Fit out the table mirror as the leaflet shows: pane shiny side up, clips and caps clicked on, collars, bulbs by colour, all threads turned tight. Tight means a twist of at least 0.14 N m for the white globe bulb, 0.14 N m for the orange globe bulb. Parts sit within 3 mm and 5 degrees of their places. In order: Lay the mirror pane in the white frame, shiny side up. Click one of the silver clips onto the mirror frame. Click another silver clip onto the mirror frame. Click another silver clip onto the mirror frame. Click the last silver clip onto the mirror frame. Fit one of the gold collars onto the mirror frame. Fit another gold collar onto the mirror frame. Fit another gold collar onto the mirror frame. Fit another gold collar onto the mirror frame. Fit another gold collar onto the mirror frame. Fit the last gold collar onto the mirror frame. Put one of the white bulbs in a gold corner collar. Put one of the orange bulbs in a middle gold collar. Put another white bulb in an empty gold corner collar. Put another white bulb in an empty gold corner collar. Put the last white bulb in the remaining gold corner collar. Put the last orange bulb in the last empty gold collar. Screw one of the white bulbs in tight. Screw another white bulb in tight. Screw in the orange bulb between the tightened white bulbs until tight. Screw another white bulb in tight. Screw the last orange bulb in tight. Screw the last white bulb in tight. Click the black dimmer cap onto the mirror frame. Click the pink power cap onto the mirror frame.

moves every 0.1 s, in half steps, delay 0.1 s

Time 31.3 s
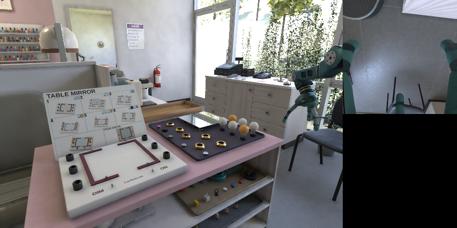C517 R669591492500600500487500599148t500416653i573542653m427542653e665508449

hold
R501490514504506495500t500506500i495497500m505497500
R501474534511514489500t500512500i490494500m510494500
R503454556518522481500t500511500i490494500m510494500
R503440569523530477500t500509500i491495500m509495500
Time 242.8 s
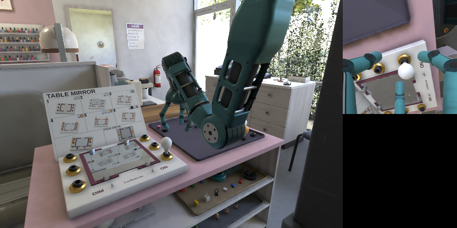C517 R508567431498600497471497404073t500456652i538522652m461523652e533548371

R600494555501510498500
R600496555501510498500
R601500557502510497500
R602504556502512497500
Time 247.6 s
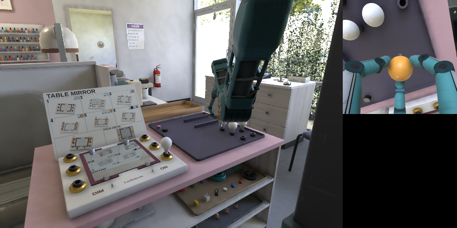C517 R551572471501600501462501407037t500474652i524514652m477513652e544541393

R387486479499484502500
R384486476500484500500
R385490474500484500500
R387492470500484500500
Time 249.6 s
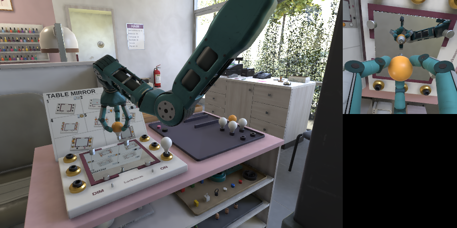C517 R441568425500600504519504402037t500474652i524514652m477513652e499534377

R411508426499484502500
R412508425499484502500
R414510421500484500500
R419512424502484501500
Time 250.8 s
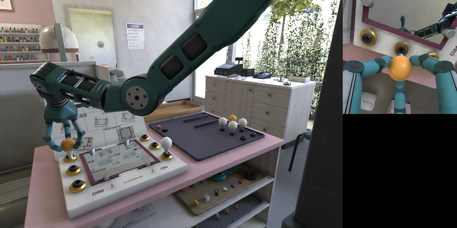C517 R412572399499600503537504407037t500474652i524514652m477513652e483523367

R500524500
R502532501
R502530501
R502528501
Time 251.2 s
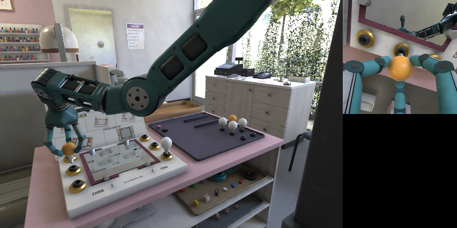C517 R412577399499600503537504407037t500474652i524514652m477513652e484524367

R500524500
R500520500
R500516500
R500514500
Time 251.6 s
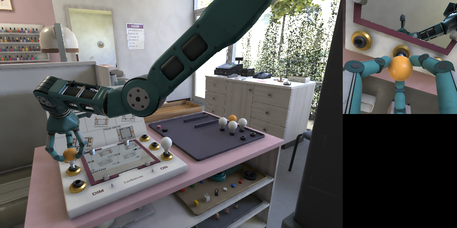C517 R412581399499600503537503407037t500474652i524514652m477513652e484524367

R500510500
R500506500
hold
hold
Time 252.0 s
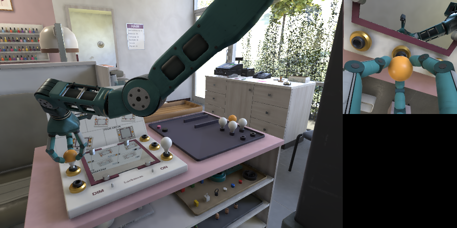C517 R412582399499600503537504407037t500474652i524514652m477513652e484524366

Rt500506498i492495497m509496497
Rt500499500i499500500m500500501
Ri501500500m499500500
R500504500500502500500t500498500i501501500m499501500
R500500500t500498500i502501500m498501499
R500492500t500497500i502501500m498501500
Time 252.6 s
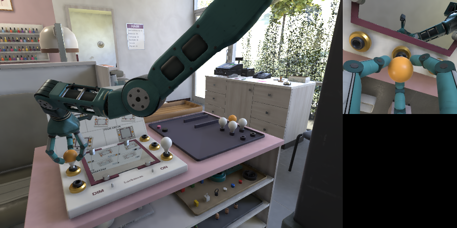C517 R412583399499600503537504407041t500472652i526515652m476514652e484524366

R503468499t500492500i507504500m492505500
R506444501500502500500t500486500i511507500m488507500
R530436513502504501500t500487500i511506500m488507500
R557442529502508501500
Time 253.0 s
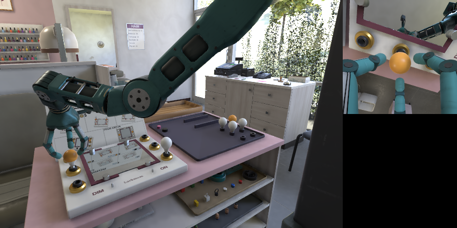C517 R413575399498600504536504407061t500461652i533519652m467519652e484524366

R584462543502512501500
R597478553503514499500
R605490555503514499500
R605492555503514499500
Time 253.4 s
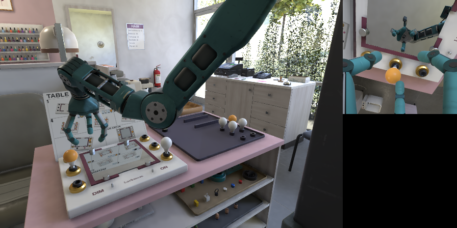C517 R433568410497600506527507404072t500456652i538522652m462522652e497535369

R605494555503514499500
R603496554504514500500
R602496556504514500500
R602496556503514499500
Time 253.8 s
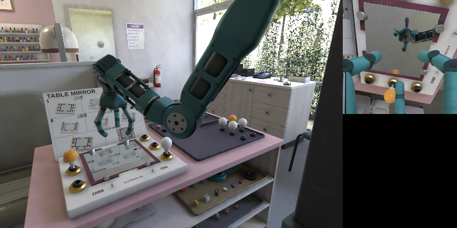C517 R454566421497600509517509402072t500456652i538522652m462522652e510542371

R602496556503514499500
R603498554504514500500
R601498553504514500500
R603498554504514500500
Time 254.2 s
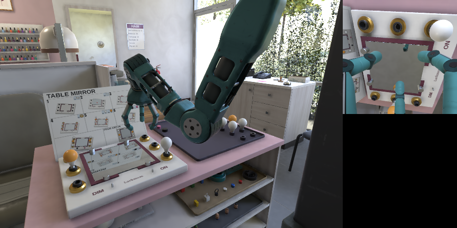C517 R475566432497599511507511401072t500456652i538522652m462522652e521545373

R602500556504514500500
R602502556503514499500
R600502555503514499500
R601504553505514499500
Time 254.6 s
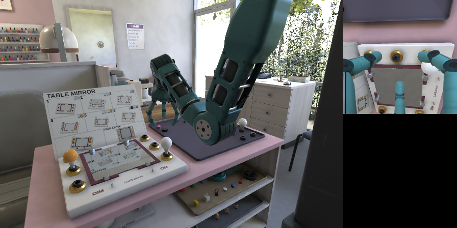C517 R496566443498599513497513401072t500456652i538522652m462522652e530547374

R603504554505514499500
R603504554504514500500
R603506554504516500500
R601508553505516499500
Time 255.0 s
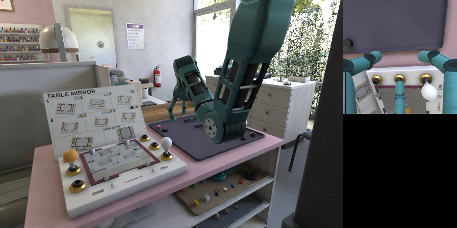C517 R514567453498599516489516402072t500456652i538522652m462522652e535547375

R600508555504514498500
R600508555503514499500
R602508556504514500500
R601510553505514499500
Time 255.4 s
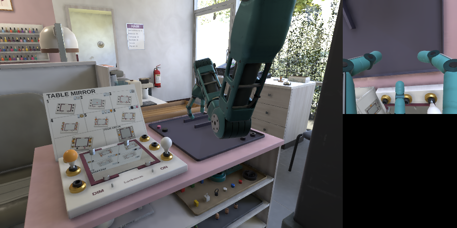C517 R538569466500598518477518404072t500456652i538522652m462522652e541546381

R601512553505514499500
R600512555505514499500
R600514555505514499500
R600514555505514499500
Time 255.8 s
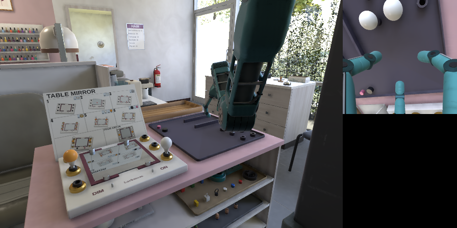C517 R559571477503598521468521407072t500456652i538522652m462522652e547544388

R601514553505514499500
R598514554504514498500
R598516554504514498500
R595516552505514499500
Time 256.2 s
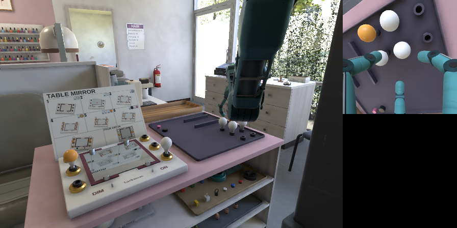C517 R577574487505597522460523411072t500456652i538522652m462522652e553540394

R578514541505512499500
R554510530504508498500
R528506516
hold
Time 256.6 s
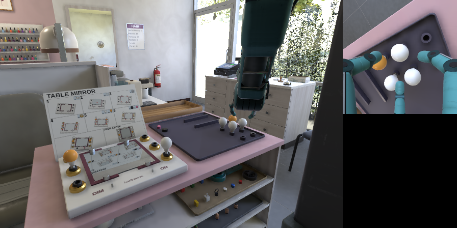C517 R592577495508597524454525415072t500456652i538522652m462522652e560534402

hold
hold
hold
hold
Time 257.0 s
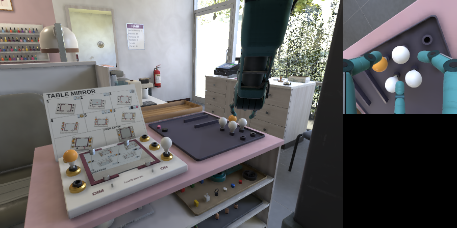C517 R592577495508597525455526415072t500456652i538522652m462522652e560533403

R501518505t500504500i496498500m504498500
R502534508
R504544509t500504500i496498500m504498500
R504544509t500504500i496498500m504498500
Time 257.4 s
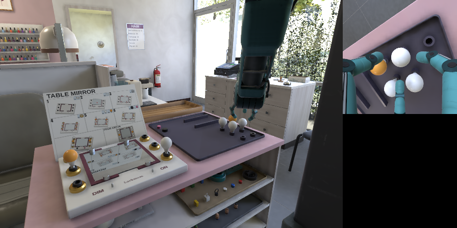C517 R592583496508597524455525415065t500459652i535520652m465520652e560533404

R502538508t500504500i496498500m504498500
R500530507t500504500i496498500m504498500
R501522505t500504500i496498500m504498500
R502516504t500504500i496498500m504498500
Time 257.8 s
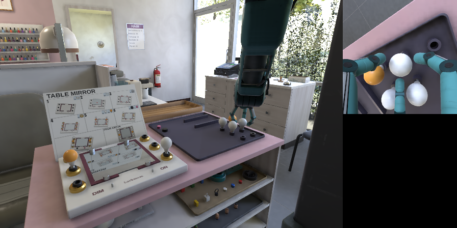C517 R593590498508597524455525415055t500464652i531518652m469518652e561531406

R501510503t500504500i496498500m504498500
Rt500504500i496498500m504498500
Rt500504500i496498500m504498500
Rt500504500i496498500m504498500
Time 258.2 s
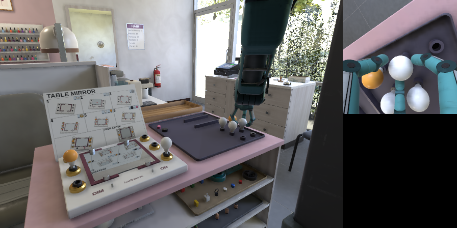C517 R593591498508597525455526415046t500468652i527516652m473516652e561530406

Rt500504500i496498500m504498500
Rt500504500i496498500m504498500
Rt500499500i499499500m501499500
Rt500504498i493496497m507496497
Rt500509496i487492494m513492494
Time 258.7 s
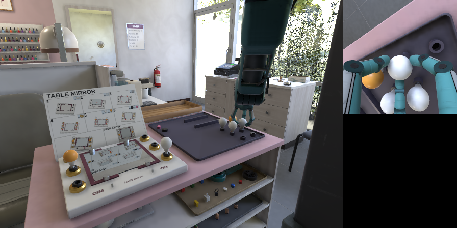C517 R593591498508597525455526415040t500471652i524514653m476514652e561531406

Rt500513495i484491492m516491492
R500494500t500512496m515491493
R500472500
R498444499
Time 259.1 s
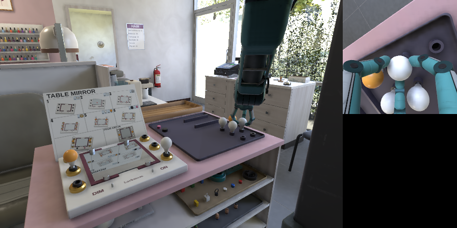C517 R593590498508597525455526415037t500473651i523513652m477513652e561531406

R491422499
R476414497
R444430497500498500500
R411454496500494500500
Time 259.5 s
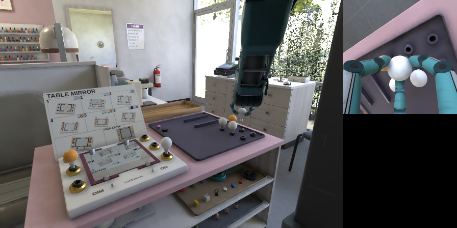C517 R588573498508596525455526415037t500473651i523513652m477513652e559532405

R393472492500494500500
R389478490500494500500
R389482488500494500500
R390486486499494502500
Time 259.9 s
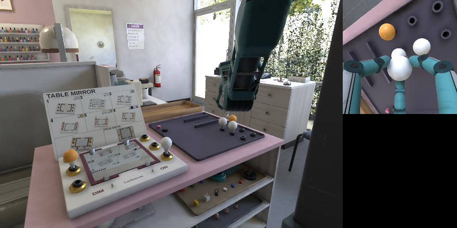C517 R565568496507596526459527413037t500473651i523513651m477513652e549535402

R391488484499494502500
R390490481500494500500
R389490479500492500500
R390492477502492501500
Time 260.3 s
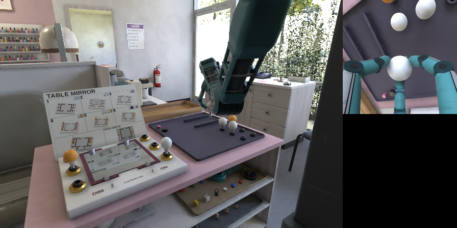C517 R546566493506596527462527411037t500473651i523513651m477513652e542537400

R392496474502494501500
R392498471500494500500
R393498469500494500500
R394502467499494502500
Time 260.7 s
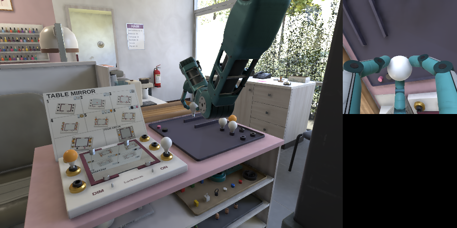C517 R521565486505596528467528410037t500473651i523513651m477513652e531538396

R393504465499494502500
R394506463500492500500
R395508461502492501500
R396510459502494501500
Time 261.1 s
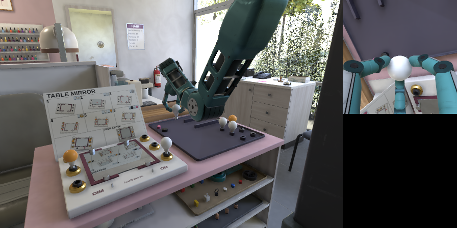C517 R499566479503596528471528408037t500473651i523513651m477513652e523538392

R398512456500494500500
R399514454499494502500
R400518453499494502500
R406518454502494501500
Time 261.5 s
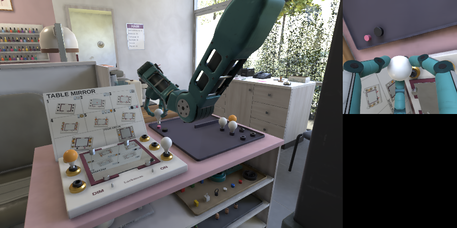C517 R480569471502596529474528408037t500473651i523513651m477513652e516537390

R425516462500494500500
R445512472
R471506485499498502500
hold
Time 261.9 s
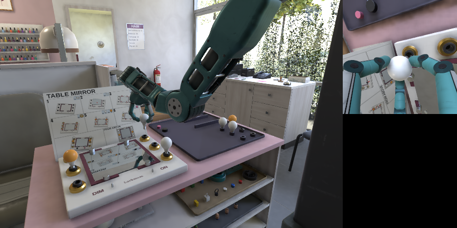C517 R466572464501596529477528407037t500473651i523513651m477513652e509535387

Ri486491494m514490494
Ri486491494m514490494
Ri486491494m514490494
Ri486491494m514490494
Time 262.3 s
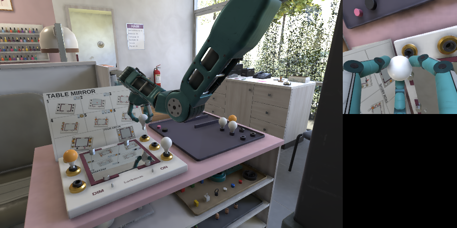C517 R466572463500596529477528407037t500473651i523513652m477513652e509535386

R500506500i486491494m514490494
R500518500i486491494m514490494
R501528498i486491494m514490494
R501530498i486491494m514490494
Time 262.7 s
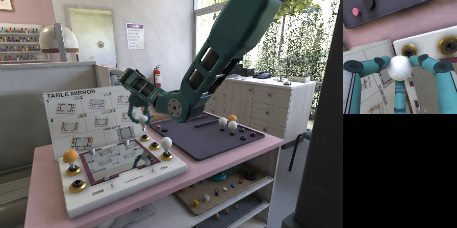C517 R466574463500596529477528407037t500473651i523513652m477513652e509536386

R501528498i486491494m514490493
R500524500i486491494m514490493
R500522500i486491494m514490493
R500518500i486490494m514490494
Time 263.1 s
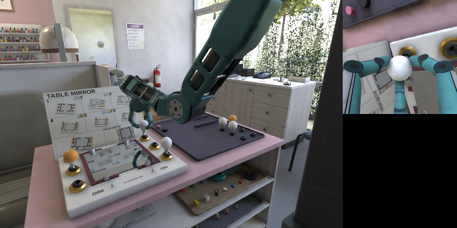C517 R466580463500596529477528407037t500473652i523513652m477513652e510536386

R500514500i486490494m514490494
R500512500i486490494m514490494
R500508500i486490494m514490493
Ri486490494m514490493
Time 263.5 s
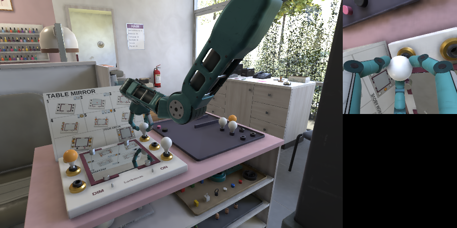C517 R466582463500596529477529407037t500473651i523513652m477513652e510537385

Ri486490494m514490493
Ri486490494m514490493
R499508502500500500500i486490494m514490493
Ri486490494m514490493
Ri486490494m514490494
